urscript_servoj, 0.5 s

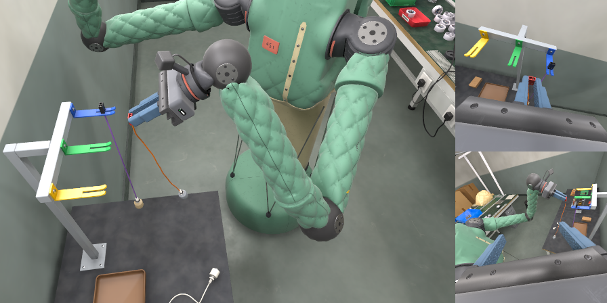R joints 58 53 7 126 -56 87 6, 478 -312 675, 23 90 -37, 96 -27 -5, 110. L joints 61 13 -28 117 -129 93 17, 754 -41 525, 58 -64 -50, -74 -67 1, 13. Torso joints 636. Camera 1039 359 978, -53 -34 -77, -56 83 1
servoj([1.0095, 0.9254, 0.1186, 2.2071, -0.9802, 1.5219, 0.0965]) # right
rq_move(0) # right
servoj([1.0698, 0.2313, -0.4828, 2.0496, -2.2444, 1.6311, 0.2949]) # left
rq_move(226) # left
set_torso([0.636])

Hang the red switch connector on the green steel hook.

servoj([1.0077, 0.9261, 0.1213, 2.2074, -0.9788, 1.5224, 0.0961]) # right
servoj([1.0828, 0.2577, -0.4620, 1.9660, -2.2155, 1.5848, 0.2212]) # left
rq_move(255) # left
